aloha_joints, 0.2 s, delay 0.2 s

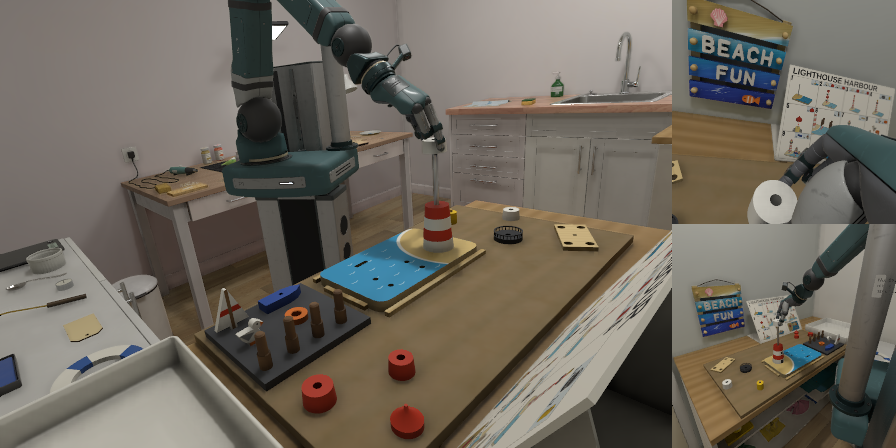R joints -65 5 126 6 37, 247 474 1104, -24 34 -91, 81 58 0, 23, tips 16 20 124, 15 72 125, 6 45 63. Torso joints 670. Base. Camera 1003 603 1239, -86 -39 -34, -37 92 -12
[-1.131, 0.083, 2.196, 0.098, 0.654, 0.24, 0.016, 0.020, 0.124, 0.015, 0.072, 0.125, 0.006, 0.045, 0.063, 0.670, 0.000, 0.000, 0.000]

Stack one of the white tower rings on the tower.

[-1.129, 0.180, 2.244, -0.048, 0.653, 0.08, 0.016, 0.033, 0.121, 0.016, 0.059, 0.123, 0.006, 0.045, 0.063, 0.670, 0.000, 0.000, 0.000]
